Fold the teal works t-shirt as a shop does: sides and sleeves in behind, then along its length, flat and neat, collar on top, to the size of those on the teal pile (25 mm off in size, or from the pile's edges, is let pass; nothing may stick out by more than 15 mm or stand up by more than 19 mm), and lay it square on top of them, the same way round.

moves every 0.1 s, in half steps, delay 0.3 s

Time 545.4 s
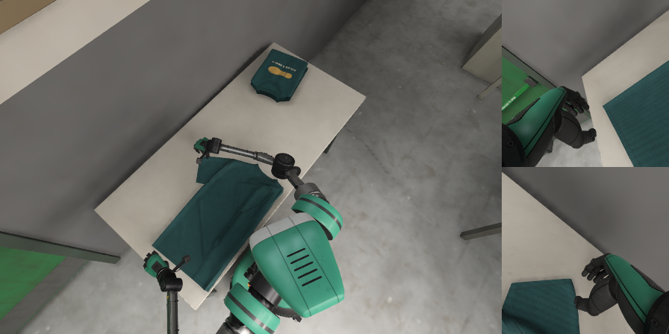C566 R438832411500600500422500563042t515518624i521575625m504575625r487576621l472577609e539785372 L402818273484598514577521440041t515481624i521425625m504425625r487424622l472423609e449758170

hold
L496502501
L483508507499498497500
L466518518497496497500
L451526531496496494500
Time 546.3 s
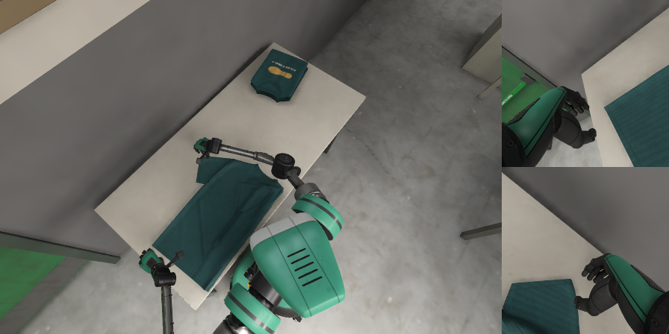C566 R438832411500600500422500563042t515518624i521575625m504575625r487576621l472577609e539785372 L392823279488599510579516441041t515481624i521425625m504425625r487424622l472423609e443767178

L471534562489504490500
L484524551492506493500
L493516536495504496500
L496508516496502499500
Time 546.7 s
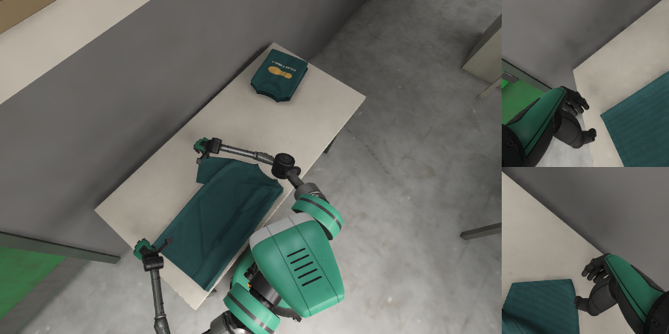C566 R438832411500600500422500562042t515518624i521575625m504575625r487576621l472577609e539785372 L384832291498600503579503439041t515481624i521425625m504425625r487424622l472423609e434776195

L499502504
hold
hold
hold
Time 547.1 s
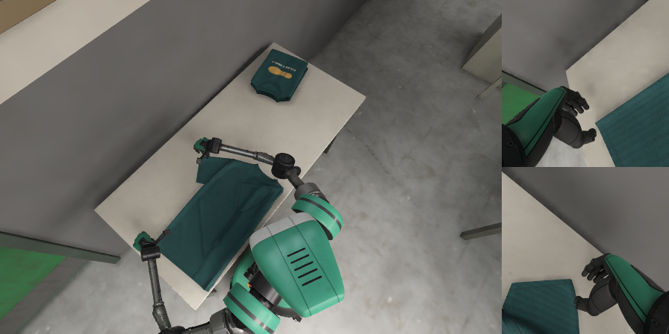C566 R438832411500600500422500562042t515518624i521575625m504575625r487576621l472577609e539785372 L383834296500600500578500437041t515481624i521425625m504425625r487424622l472423609e433778201

R497510503i500501500 L499506502
R494520504t501505500i500498500m500499500r500499500l500499500 L501514504r500501500
R490530505t500502500i500499500 L500522506
R489534507t501505500i500498500r500498500 L498526506t500499500l501500500
R491538507500502500500t501512498i500494499m500496499l500499500 L499530504502500501500i500501500m500501500
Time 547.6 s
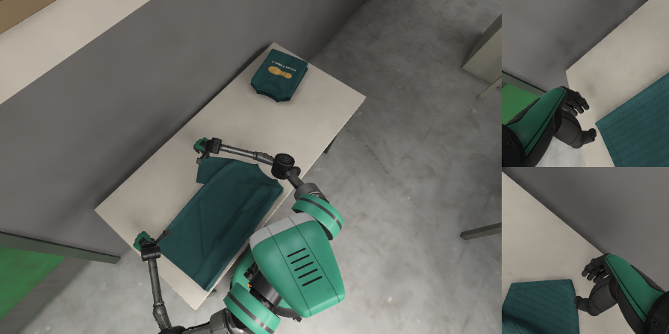C566 R438834412500600500422500562041t515519624i521575625m504575625r487575621l472577609e538785371 L383836297500600500578500437041t515481624i521425625m504425625r487424622l472423609e433779202

R492540505t500501500i500499500m500499500 L501532504
R495542502t500496500 L501536503
R500542500t499493501 L502538501
R502542501 L500538500
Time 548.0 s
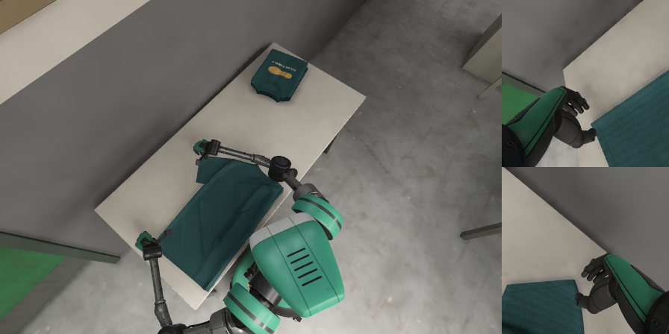C566 R436842413500600500422501563028t516528623i521570625m504572625r487574621l472576609e534787368 L382842298500600500578501437039t515480624i521426625m504426625r487425622l473423609e433781203

R500538500 L500536500
R500532500 L500532500
R500526500 L501524498e500502506
R500516500 L503514499
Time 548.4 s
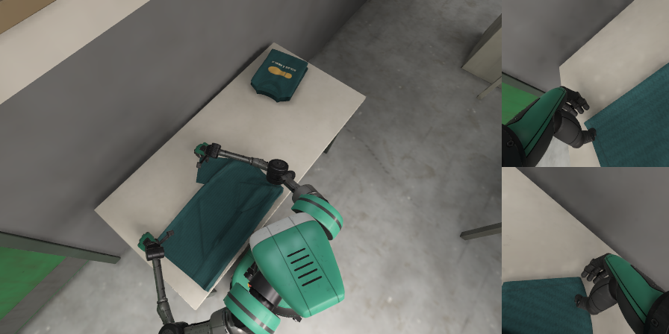C566 R436851413500600500422500563037t515521624i521573625m504573625r487574621l472576609e532789366 L382850298500600500578500437039t515480624i521426625m504426625r487425622l473423609e434784205

L500504500
hold
hold
hold
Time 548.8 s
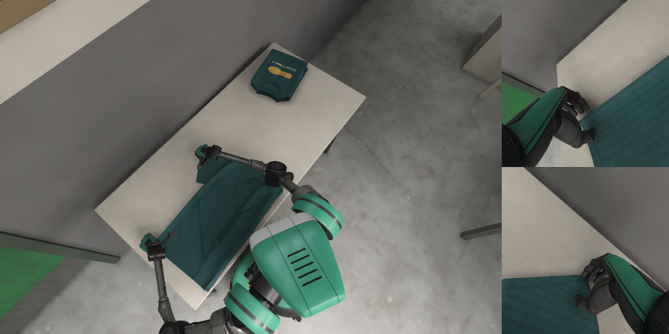C566 R436855413500600500422500563037t515521624i521573625m504573625r487574621l472576609e531790364 L382854298500600500578500437039t515480624i521426625m504426625r487425622l473423609e434785206

hold
R500502500 L500502500
R500504500 L500506500
R501506498 L500506500
R501506498 L501506498
R500506500 L501506498
R500506500 L500506500
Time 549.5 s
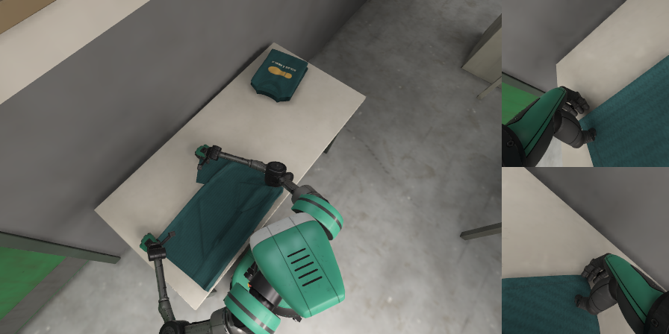C566 R436855413500600500422500563037t515521624i521573625m504573625r487574621l472576609e531790364 L382855298500600500578501437039t515480624i521426625m504426625r487425622l473423609e434785206

R500506500 L500506500t500501500
R500508500 L500508500
R500508500500500500500
Ri500501501 Lt501501501
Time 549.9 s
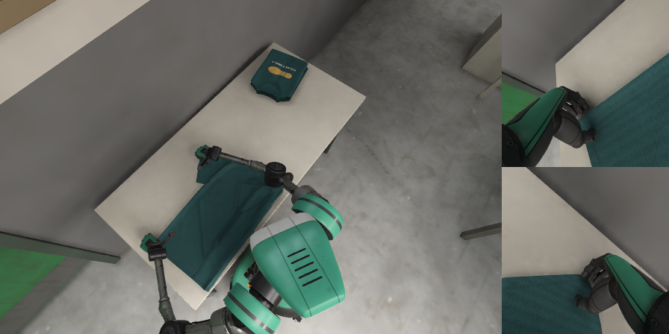C566 R436856413500600500422500563037t515521624i521573625m504573625r487574621l472576609e530790363 L382856298500600501578501437039t515480624i521426625m504426625r487425622l473423609e434785206

Rt501499501 L501508498
Rt501502500r500497500l500496500 L501510498t501500501i500501500m500501500r500504500l500504500
R502510501t501512498i500495499m500497499r500494500l500494500 Lt501492499i500505499m500503499r500507500l500507500
Rt502521495i500491498m500494499 Lt501497500i500501500m500501500r500504500l500503500
Rl500497500 L498508499t501490498i500504499m500503499r500504500l500504500
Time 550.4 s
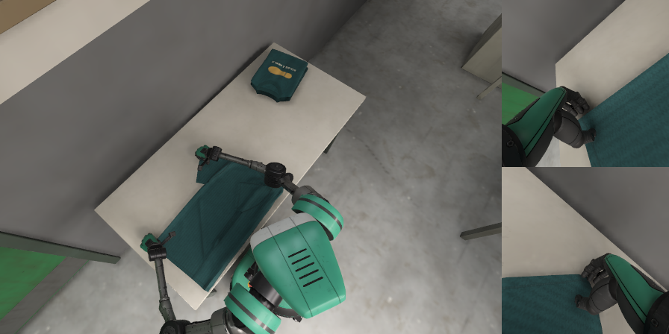C566 R435856413500600500422500563037t515521624i521572625m504573625r487573621l472576609e530790363 L382856298500600501578501437039t514480624i521426625m504426625r487425622l473423609e434786206

Rt502516495i500491498m500494499r500497500l500497500 L498508499t501500500i500499500m500499500r500499500l499500500
Rt500505499i500495499r500496500l500496500 Lt501492499i500504500m500502500r500502500l500503500
Rt499497502i500499501r500496500l500496500 Lt500502501i500499501m500500501r500498500l500498500
R502506501t499492503m500500501r500496500l500496500 Lt501496500i500501500m500501500r500502500l500502500
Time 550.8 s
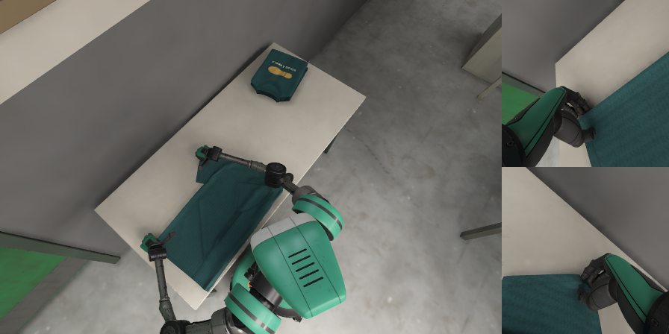C566 R435857413499600500422499563012t516539620i521565624m504567624r488568621l472570609e530791363 L383856298500600500578500437031t515476624i521430625m504429625r487431622l473429609e434786206

R502508501t499492503i500502501m500500501r500497500 Lt501488498i500505499m500504499r500503500l500503500
Rt499494502i500502501m500500501r500497500l501497500 Li500506499
Ri500503501r500499500 Lt502484496i499508498m500505499r500503500l500503500
Rt500494502i500504502m500501501r500502500l500502500 Lt501491498i500505499r500503500l500503500
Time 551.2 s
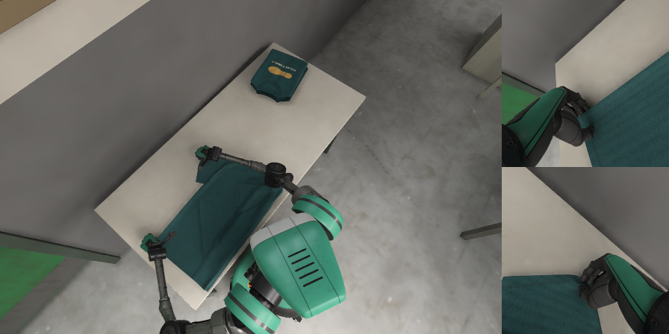C566 R435857413499600500422499563010t516538621i521561624m504565624r488563621l472565609e530791363 L383856298500600501578501437030t515474624i521431625m504429625r487431622l472429609e434786206

R502510501t500492502i500506502m500503501r500506500l500506500 Lt500498500i500502500m500502500r500503500l500503500
Rt500491502m500504501r500507500l500507500 L497506501t499504502i500499501r500503500l500503500
Rt499491501i500507501 Lt499505502m500501501r500503500
R502510501t499491501i500507501m500503500 L500508500t499506502l500502500
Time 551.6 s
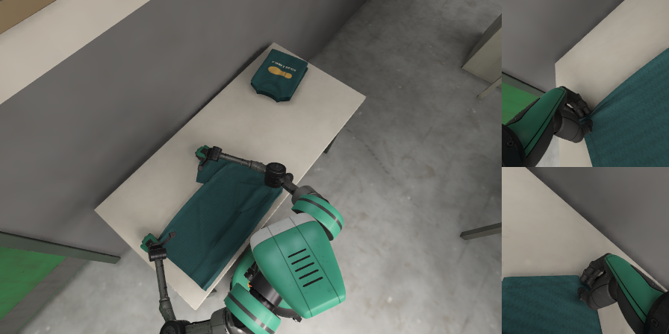C566 R435857413499600500422499563014t515534623i521561624m504564625r488562621l472564609e530791363 L383856298500600501578501437010t516461621i521438624m504434624r487436622l472434609e434786206

Rt499492501i501507501 Ll500502500
Rt500492501i501507501 Lt499506502r500501500
Rt500499500i500502500r500496500l500496500 Li500499501
Rt501510498i500495499m500497499r500495500l500495500 Lt499508502i500498501m500499500r500498500l500497500
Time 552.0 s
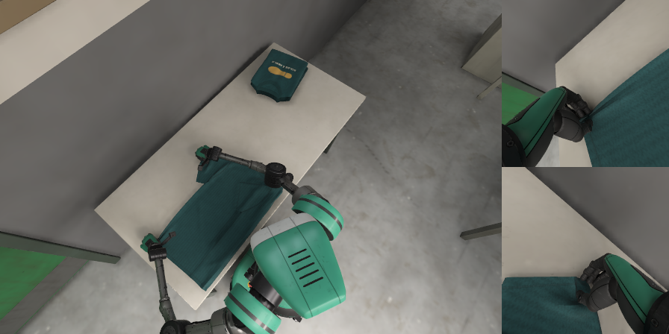C566 R435856413499600500422499563024t515528624i521565625m504568625r487568622l473570609e530791363 L382856298499600501578501437012t516463622i521437624m504435625r487439622l472437609e434786207

R504508501t502521494i499488497m500494498r500495500 Lt499509502i500497501m500498500r500494500l500494500
Rt504531488i499483495m500491497 Lt500510502r500493500l500493500
R501508503t502521492i499488497m500494499l500499500 Lt500510502i500497500
Rt501507498i500495499r500498500l500498500 Lt500511502i500497500
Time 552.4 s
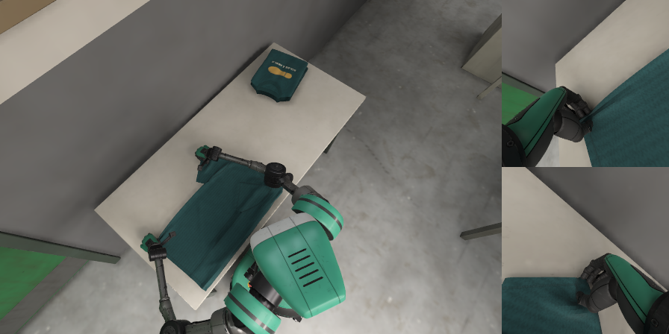C566 R435857413500600500422500563020t515531623i521566624m504567624r487565622l473566609e530791363 L382856298499600501578501437014t515464623i521436625m504435625r487438622l472436609e434786207

R500506500t500500501i500498500m500500501r500497500l500497500 Lt500511502
Rt500497502i500499501r500496500l500496500 Lt499511502
R500508500t500496502m500501501 L501510498t500503501i500501500r500504499l500504500
Rt500493502i500502501m500502501r500501500l500501500 Lt501492499i500506499m500502500r500506499l500505500
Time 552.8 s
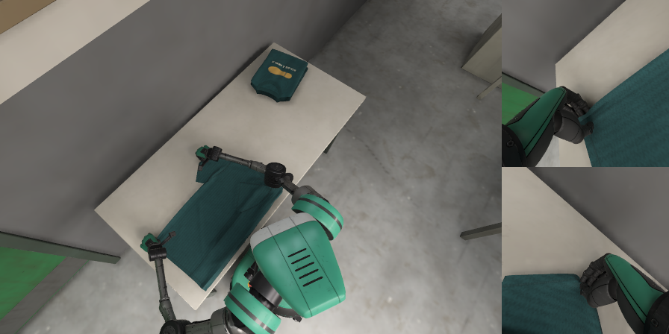C566 R436857413500600500422500563000t516545619i520559623m504560623r488562622l472564609e530791363 L382856298499600501578501437020t515468623i521433625m504433625r487432622l472431609e434786207

R502510501t499489503i501506502m500503502r500505500l500505500 L501510496t502482495i500510497m500505498
Rt499487503i501507502m500503502r500506500l500506500 Lt502477492i500512496m500506498
Rt499490503i501506502m500502502r500502500l500502500 L498506499t502478491i500512496m500507498r500502500l501502500
R502510501t499491503i501505502 L497504501t501488495i500508498l501503500
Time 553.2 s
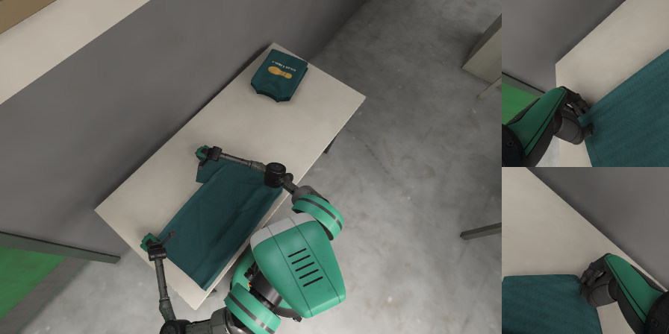C566 R435857413499600500422499563004t516540621i520558624m504561624r488560622l472562609e530791363 L383856298500600501578501437018t515468623i521436625m504434625r487437621l472434609e434786206

Rt500492503i500505502r500499500 Lt501492497i500506499m500503500r500502500
Rt500492502 L499506502t500495498i499505499r500502500l500503500
R502510501t500492502 L499508502t499499500i499503500m500500501r500503500l500503500
Lt499502502i500501501
